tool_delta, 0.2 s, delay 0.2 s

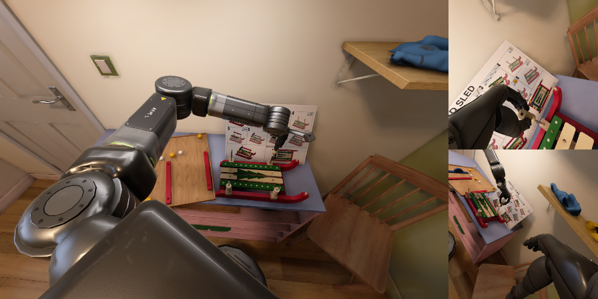R 598 246 90, 0 100 0, -35 0 94, 96, tips 15 -12 123, 21 106 124, 4 106 125, -13 107 122, -28 104 102. L 227 475 433, 0 100 0, -58 0 -82, 13, tips 15 -33 125, 24 -60 125, 6 -62 125, -10 -43 56, -22 -42 51. Base. Head 34 49. Camera 655, 0 75 66, 100 0 0

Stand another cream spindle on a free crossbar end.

R500500500 L499501506500500500487t501489496i499504499m500506498r500500500l501501500 B500500500 E499500
